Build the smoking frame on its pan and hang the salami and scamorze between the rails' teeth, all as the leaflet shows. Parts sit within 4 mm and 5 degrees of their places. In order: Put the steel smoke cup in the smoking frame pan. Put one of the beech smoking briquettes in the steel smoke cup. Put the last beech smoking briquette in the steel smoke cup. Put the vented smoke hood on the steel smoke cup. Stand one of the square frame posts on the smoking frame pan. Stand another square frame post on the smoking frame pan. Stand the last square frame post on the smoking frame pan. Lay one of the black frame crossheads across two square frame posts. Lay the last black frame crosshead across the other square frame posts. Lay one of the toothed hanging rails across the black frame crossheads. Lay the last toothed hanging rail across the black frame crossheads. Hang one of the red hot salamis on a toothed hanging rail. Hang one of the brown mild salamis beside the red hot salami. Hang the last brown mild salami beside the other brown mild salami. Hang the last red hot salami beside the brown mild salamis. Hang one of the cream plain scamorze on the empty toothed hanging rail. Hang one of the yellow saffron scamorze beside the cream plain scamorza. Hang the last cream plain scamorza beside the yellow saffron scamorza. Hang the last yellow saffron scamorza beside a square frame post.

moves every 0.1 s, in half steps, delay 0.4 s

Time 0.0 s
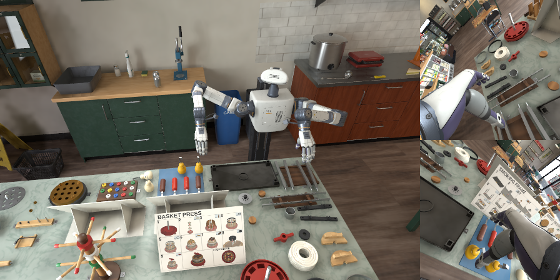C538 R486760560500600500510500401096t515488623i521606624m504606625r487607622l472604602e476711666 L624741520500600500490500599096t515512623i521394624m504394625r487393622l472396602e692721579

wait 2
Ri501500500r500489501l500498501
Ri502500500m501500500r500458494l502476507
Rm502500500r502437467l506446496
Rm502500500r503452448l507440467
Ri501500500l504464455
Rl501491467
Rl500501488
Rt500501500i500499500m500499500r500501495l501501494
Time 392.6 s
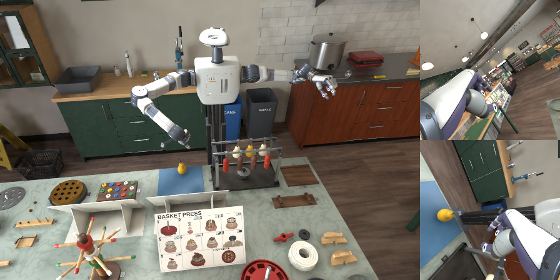C538 R460748552543589514459505591017t516524624i515569625m506544574r490540566l478539559e397674573 L654663546532564431472577558017t515476624i515431626m507457574r490460566l478461560e647692665

R484530514487464515500
R486530513485464515500
R486528513485464515500
R486528513484464514500
R485530515486464513500
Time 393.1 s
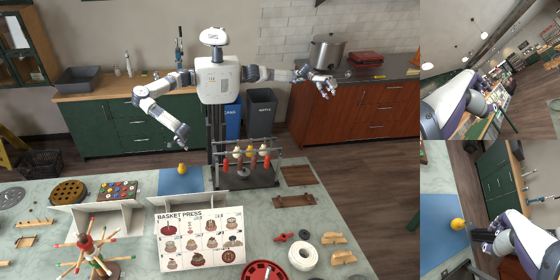C538 R454755554529594515432509573017t516524624i515569625m506544574r490540566l478539559e399673570 L654663546532564431472577558017t515476624i515431626m507457574r490460566l478461560e647692665

R485530515487464515500
R485532515487464515500
R485532515487464515500
R485532515486466513500e519510487
R488536512490474511500e520514487
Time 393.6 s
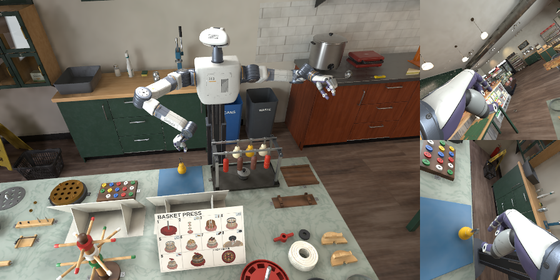C538 R450762557514599509412508548017t516524624i515569625m506544574r490540566l478539559e402674568 L654664546532564431472577558017t515476624i515431626m507457574r490460566l478461560e647692665

R492538508494484507500e517516488
R495528504497494503500
R498512501498498501500
hold
hold
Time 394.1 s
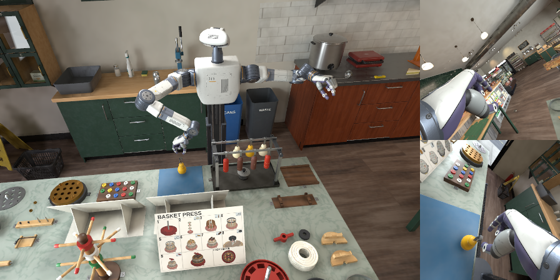C538 R446770561501600501402501520017t516524624i515569625m506544574r490540566l478539559e406677565 L654664546532564431472577558017t515476624i515431626m507457574r490460566l478461560e647692665

hold
R501516497502506499500e497522503
R500534496502512499500e494542507
R498542496
R499536498
R502520499500502500500
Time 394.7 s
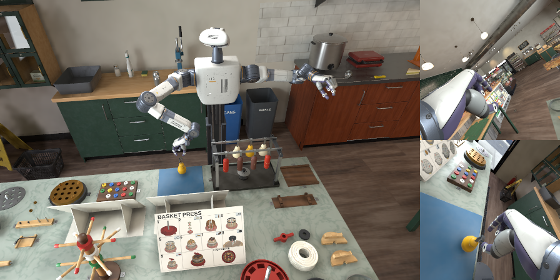C538 R446774561500600499402500517017t516524624i515569625m506544574r490540566l478539559e407678564 L654663546532564431472577558017t515476624i515431626m507457574r490460566l478461560e647692665

hold
R500500500
hold
hold
hold
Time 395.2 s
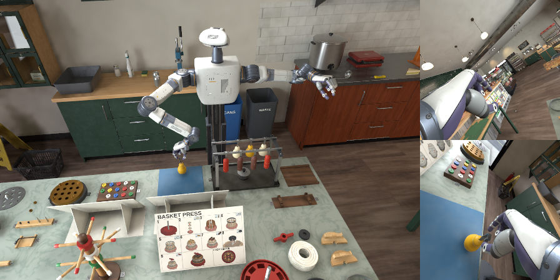C538 R446782560500600501403500523017t516524624i515569625m506544574r490540566l478539559e408686565 L653663546532564431472577558017t515476624i515431626m507457574r490460566l478461560e647692665

Rt500505500i500495500
Rt500504500
Rt500505499i500495499m500500499r500500499l501500499
Rt499503500i500496500m500500501r500501500l501500500
Ri500496500m500500501
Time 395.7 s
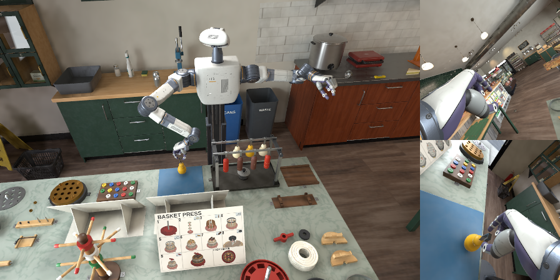C538 R446782560500600501403500523017t516524624i515569625m506544574r490540566l478539559e408686565 L654663546532564431472577558017t515476624i515431626m507457574r490460566l478461560e647692665

Rt500502501r500500501l500500501
Rt500503500i500496500
Rt500504500
Rt500502499i500498499m500500499r500500499
Rt501508498i501493497m500500497r500500498l500500498
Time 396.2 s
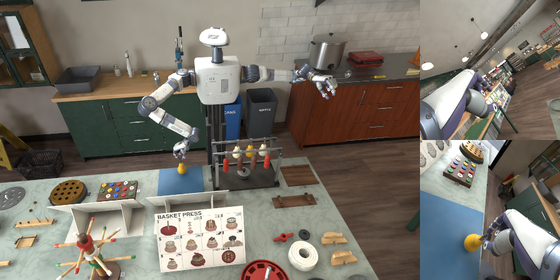C538 R446782560500600500403500523008t515530624i516562625m506544575r490541566l479539559e408686565 L654663546532564431472577558017t515476624i515431626m507457574r490460566l478461560e647692665

Rt501513496i502487495r500500497
Rt501515495i502487495m500500497r500500497l501500497
Ri502487495m500500497r500500497
Rm500500497r500500497l501501497
Ri502486495m500500497r500500497
Rm500500497r500500497l500500498
Rm500500497r500500497l500500498
hold
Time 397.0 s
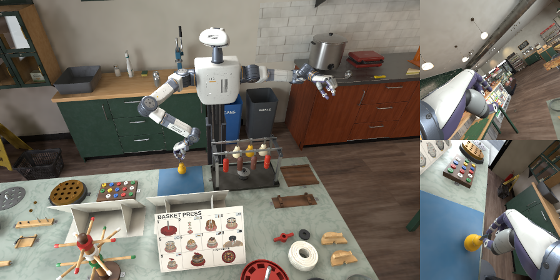C538 R446782560500600501403500523002t515534624i516559625m506544571r490540563l479539557e408686565 L654663546532564431472577558017t515476624i515431626m507457574r490460566l478461560e647692665

Rm500500497r500501498l500501498
hold
R502494499
R504470498499498498500t502513496m500501498r499501499l500501499
R507442497499494498500
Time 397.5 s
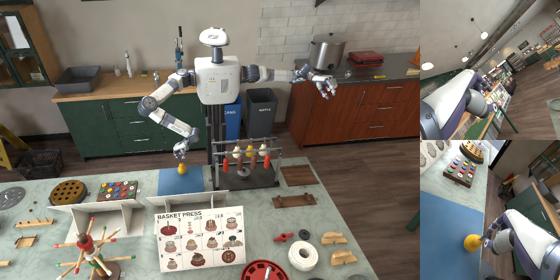C538 R446782560500600501403500523002t515534624i516559625m506544566r491540558l479540553e408686565 L654663546532564431472577558017t515476624i515431626m507457574r490460566l478461560e647692665

R519426494501486497500
R535424489503476497500i502487495r500502499
R547432484505466496500
R555440480505460496500
R558444479505458496500
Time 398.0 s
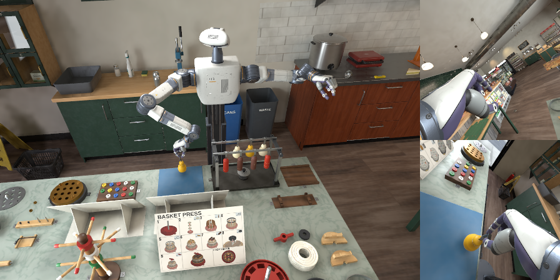C538 R447775560501600500402501521003t515534624i516558625m507545563r490541557l478542551e406683565 L654663546532564431472577558017t515476624i515431626m507457574r490460566l478461560e647692665

R558446477504460494500
R555446480504460494500
R553444481504460494500
R553440481503458497500
R553438481503458497500e525454493
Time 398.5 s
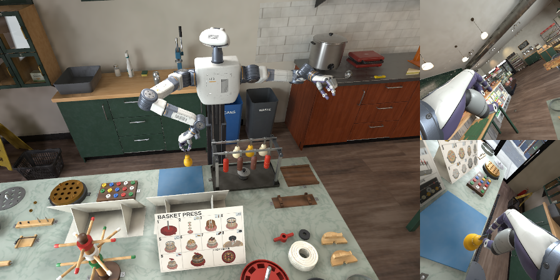C538 R459759556504600504400504491003t516534624i516558625m507545563r490543556l478542551e410674562 L654664546532564431472577558017t515476624i515431626m507457574r490460566l478461560e647692665

R551436482501458497500e523452497
R551434482499458498500e523452498
R547434484498458501500
R543432483498460501500
R539430485496460502500
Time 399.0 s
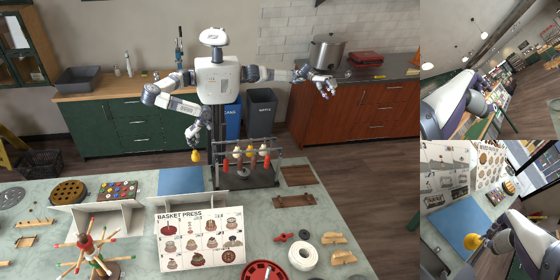C538 R472745551505599509410508458003t516534624i516558625m507545563r490543556l478542551e417665560 L654663546532564431472577558017t515476624i515431626m507457574r490460566l478461560e647692665

R538428488495460502500
R541430489493458503500
R542436492495458502500
R547444492495460502500
R550450495495460502500
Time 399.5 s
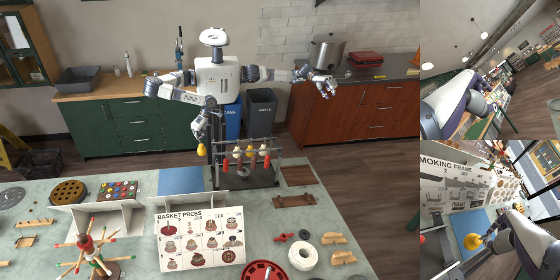C538 R483728547501600508430507429003t516534624i516558625m507545563r490543556l478542551e421654560 L654663546532564431472577558017t515476624i515431626m507457574r490460566l478461560e647692665

R557460497496460500500
R561466499497458499500e521478502
R566476502497458497500e523484498
R571484504497458497500e530492493
R577494506498458496500e535502489
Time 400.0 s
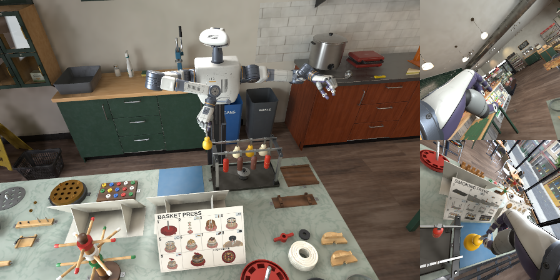C538 R494714545497600503458501409003t516534624i516558625m507545563r490543556l478542551e425645562 L654663546532564431472577558017t515476624i515431626m507457574r490460566l478461560e647692665

R575506506498460496500e534508487
R560538507498468496500e533524481
R543572509499476498500e531540476
R520594511501488497500e526552475
R506596513
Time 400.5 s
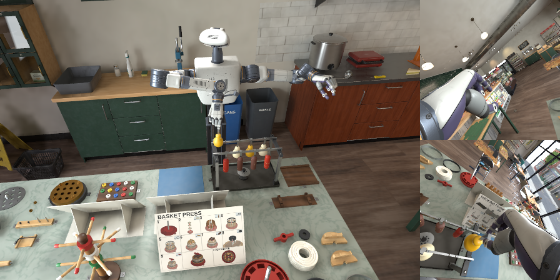C538 R511710546498600500492500400003t516534624i516558625m507545563r490543556l478542551e432642561 L654663546532564431472577558017t515476624i515431626m507457574r490460566l478461560e647692665

R497588519
R497576523
R496566526
R497554523
R497534514t500514495
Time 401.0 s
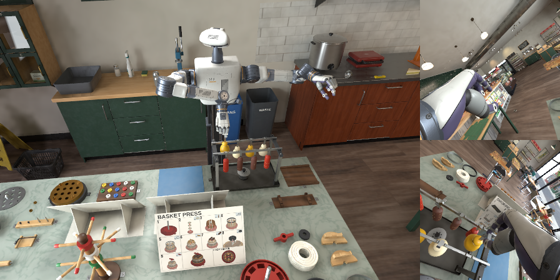C538 R518728548499600500506500400003t516534624i516558625m507545563r490543556l478542551e440651556 L654664546532564431472577558017t515476624i515431626m507457574r490460566l478461560e647692665

hold
hold
hold
hold
hold
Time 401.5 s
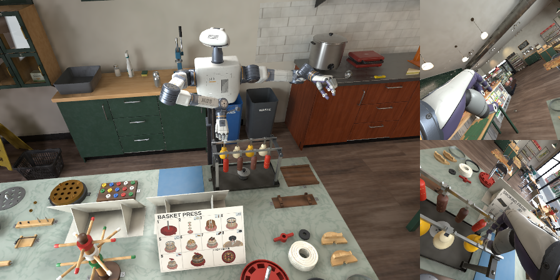C538 R518742553500600500506500400003t515534624i516558625m507545563r490543556l478542551e444661553 L654664546532564431472577558017t515476624i515431626m507457574r490460566l478461560e647692665

hold
R500500511499500503500
R501500522
R500502530499500503500
R501502528499500503500
